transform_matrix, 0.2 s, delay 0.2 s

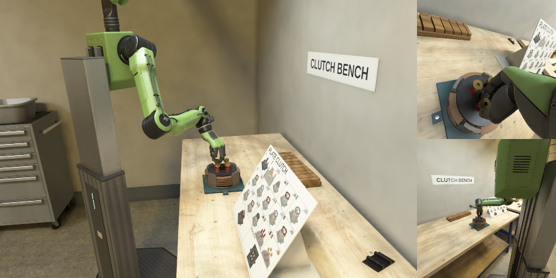R 274 -385 113, 1 10 -100, -2 -99 -10, 16, tips 13 31 124, 23 63 125, 5 62 125, -10 43 56. Base. Camera -658 -1279 646, 67 67 -32, 70 -71 -5
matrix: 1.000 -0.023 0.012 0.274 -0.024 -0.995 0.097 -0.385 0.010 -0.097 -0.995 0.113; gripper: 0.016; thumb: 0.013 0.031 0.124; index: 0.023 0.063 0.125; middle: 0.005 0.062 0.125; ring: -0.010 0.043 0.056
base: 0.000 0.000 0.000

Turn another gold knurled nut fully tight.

matrix: 0.999 -0.032 0.013 0.274 -0.033 -0.995 0.099 -0.384 0.010 -0.099 -0.995 0.114; gripper: 0.021; thumb: 0.013 0.028 0.124; index: 0.023 0.066 0.125; middle: 0.004 0.065 0.125
